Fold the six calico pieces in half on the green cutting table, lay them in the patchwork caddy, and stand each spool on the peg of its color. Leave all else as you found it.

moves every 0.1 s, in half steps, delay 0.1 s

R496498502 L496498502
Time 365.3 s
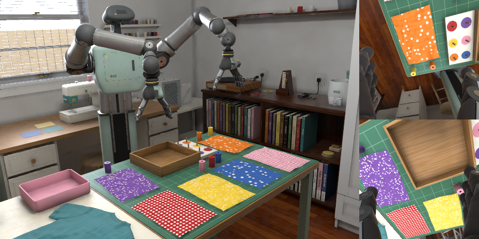C515 R467593607500600500591500541126t500425645i523574647m500574647r477574647e395501623 L559572667500600501409500459126t500576645i523426647m500426647r477426647e531481735

B501499505
B505497519
B509495536
B513494551
B516493560
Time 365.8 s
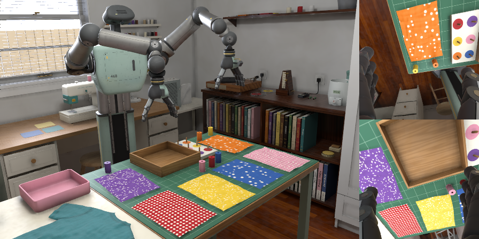C515 R481593610500600500586500551126t500425645i523574647m500574647r477574647e405501619 L565572681499600501414500449126t500576645i523426647m500426647r477426647e530481743

B517492565
B516492561
B513493553
R494496501 B510495539
B505498522
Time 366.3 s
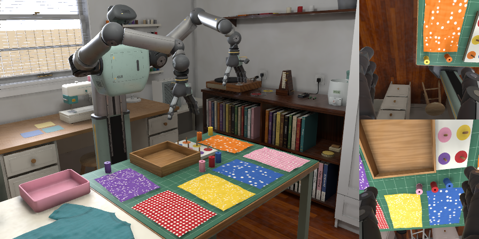C515 R503593619500600500574500567126t500425645i523574647m500574647r477574647e429501613 L572572704499600501426500433126t500576645i523426647m500426647r477426647e525481761

hold
hold
hold
hold
L498498498
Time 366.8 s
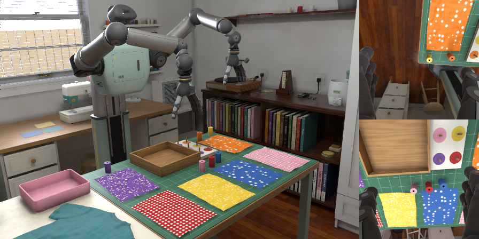C515 R503593620500600500574500567126t500425645i523574647m500574647r477574647e430501613 L572572705499600501426500433126t500576645i523426647m500426647r477426647e525481762

hold
hold
hold
L495500495500494500500t500498500i500502500m500502500r500502500
L496502486500488500500t500495500i500505500m500505500r500505500
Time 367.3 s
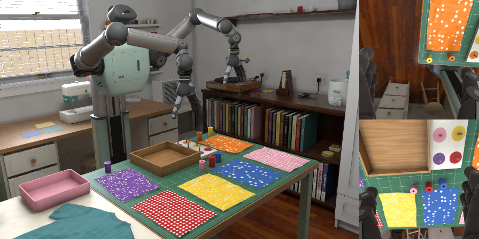C515 R503593620500600500574500567126t500425645i523574647m500574647r477574647e430501613 L572573704499600501428500431126t500574645i523427647m500427647r477427647e525481761

L497508476500480500500t500492500i500508500m500508500r500508500
L498512468500474500500t500490500i500510500m500510500r500510500
L498516462500468498500t500490500i500511500m500511500r500511500
L497518458500464498500t500491500i500511500m500511500r500511500
L497520460500462500500t500493500i500511500m500511500r500511500
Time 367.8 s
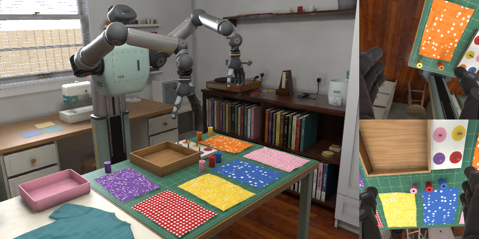C515 R503593620500600500574500567126t500425645i523574647m500574647r477574647e430501613 L573577695499600501450501413100t500561646i523443647m500443647r477443647e528484755

L497522460498464500500t500494500i500511500m500511500r500511500
L499526460498466500500t500494500i500511500m500511500r500511500
L498528462500466500500t500493500i500511500m500511500r500511500
L498528464500466498500t500492499i500511500m500511500r500511500
L498530464500468498500t500491499i500512500m500512500r500512500
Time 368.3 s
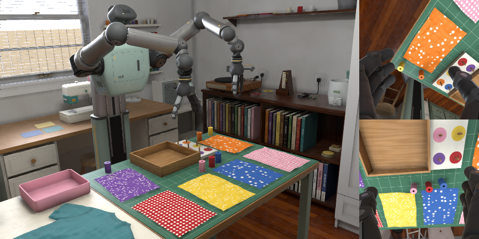C515 R503593620500600500574500567126t500425645i523574647m500574647r477574647e430501613 L573584685499600501477501403078t500553646i523458647m500458647r477458647e532489746

L498532466498468500500t500490500i500512500m500512500r500512500
L498532468498470500500t500490500i500512500m500512500r500512500
L498534468500470498500t500490500i500512500m500512500r500512500
L498536470500470498500t500490500i500506500m500506500r500506500
L496538470500472500500t500489500i500505500m500505500r500505500
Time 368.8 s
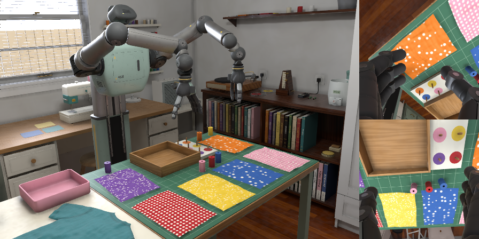C515 R503593620500600500574500567126t500425645i523574647m500574647r477574647e430501613 L573595675500600501509501400047t500539645i523475647m500475647r477475647e536495737

L499536472498474500500t500489500
L499538472498474500500t500488500e514538468
L499540474500474500500t500496499i500503499m500503499r500503499e514540468
L499542474500474498500t500487496i500508498m500508498r500508498
L499540474500476498500t500497500i500500499m500500499r500500499
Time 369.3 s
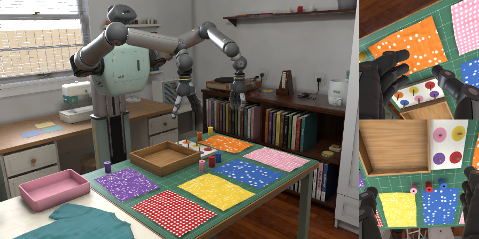C515 R503593620500600500574500567126t500425645i523574647m500574647r477574647e430501613 L574606668500600500533500405027t500525644i523481646m500481646r477481646e539503730

L497540476500476500500t500497500i500500501m500500501r500500501
L497542478500476500500i500496501m500496501r500496501
L500544480498478500500t500500501
L498542484498480498500
L497528492498488498500
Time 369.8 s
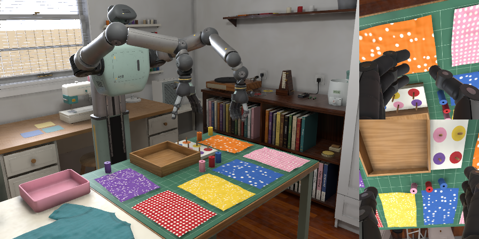C515 R503593620500600500574500567126t500425645i523574647m500574647r477574647e430501613 L574617663500600500550500413030t500525645i523477647m500477647r477477647e540512723

L496510498
L496498500500498500500
hold
L498498500500500500500
L498498500
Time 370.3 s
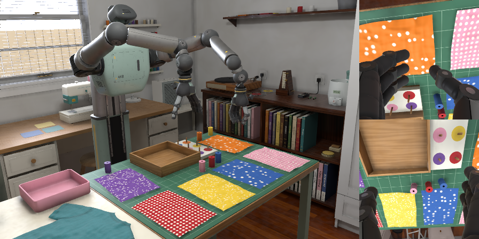C515 R503593620500600500574500567126t500425645i523574647m500574647r477574647e430501613 L574619662500600500552500414030t500525645i523477647m500477647r477477647e541513723

hold
L496496502
L499494506500498500500
L503490512498496502500
L506488517498494502500
L509486525498492502500
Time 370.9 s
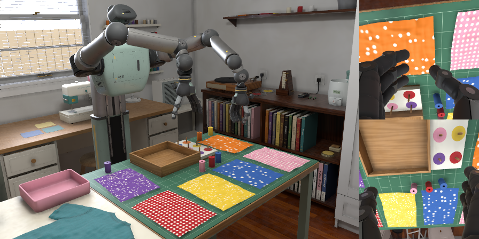C515 R503593620500600500574500567126t500425645i523574647m500574647r477574647e430501613 L575618664499600499554500416030t500525645i523477647m500477647r477477647e541512725

L510484531496490504500
L510480537497488506500e503492526
L511478543497488508500e501488528
L512476547495486509500e502490536
L510476551493482511500e503492544
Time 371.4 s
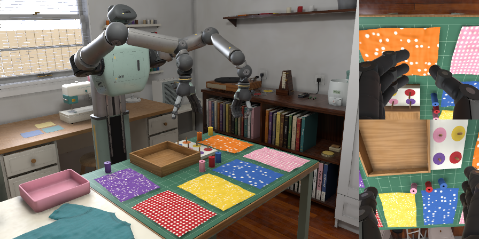C515 R503593620500600500574500567126t500425645i523574647m500574647r477574647e430501613 L579613675493600495563500422030t500525645i523477647m500477647r477477647e542509735

L509476555491482513500e502494548
L505476558492482515500e500494552
L499478561490480517500e500498554
L495478561488478520500e497500563
L489480564486478520500e496504567
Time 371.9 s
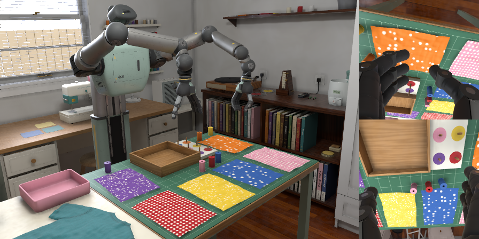C515 R503593620500600500574500567126t500425645i523574647m500574647r477574647e430501613 L580607692479596481578505437030t500525645i523477647m500477647r477477647e542507753

L485482562484476522500e494510571
L483484558485476524500e492516571
L481490557483474524500e490524572
L482494550481474524500e487530574
L483500546481472522500e485538574
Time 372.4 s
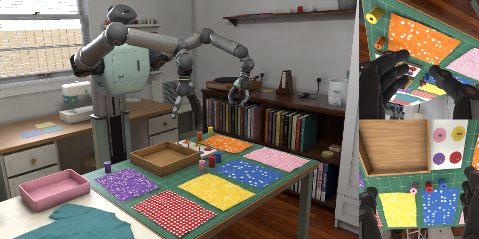C515 R503593620500600500574500567126t500425645i523574647m500574647r477574647e430501613 L575604706466585459589515456030t500525645i523477647m500477647r477477647e539512775

L487508540481468522500e482546573
L492516531482466520500e482554567
L497524525482464518500e479564561
L502532514484462518500e480572555
L502542502484460520500e481582547
